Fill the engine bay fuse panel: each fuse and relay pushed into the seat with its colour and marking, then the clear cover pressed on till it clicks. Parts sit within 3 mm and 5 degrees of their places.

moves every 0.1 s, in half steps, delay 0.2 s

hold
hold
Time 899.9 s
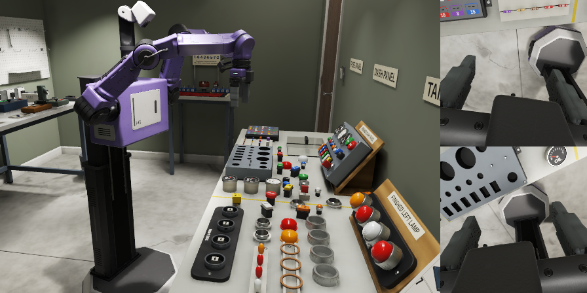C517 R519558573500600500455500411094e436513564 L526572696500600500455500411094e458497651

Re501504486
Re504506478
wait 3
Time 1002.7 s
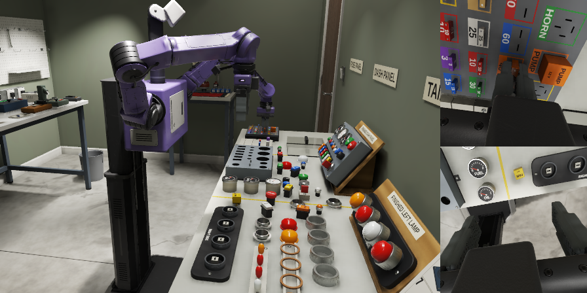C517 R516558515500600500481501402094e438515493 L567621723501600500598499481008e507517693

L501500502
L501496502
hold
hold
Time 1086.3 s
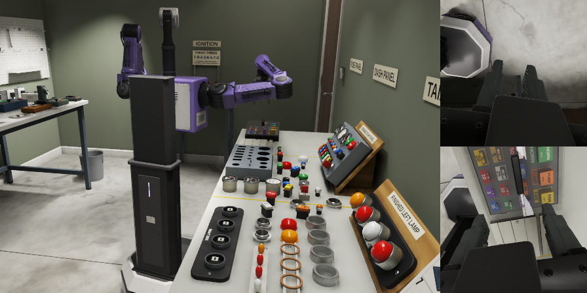C517 R561584727500600500598500481070e572551647 L383601787500600500538500593028e389493723

done
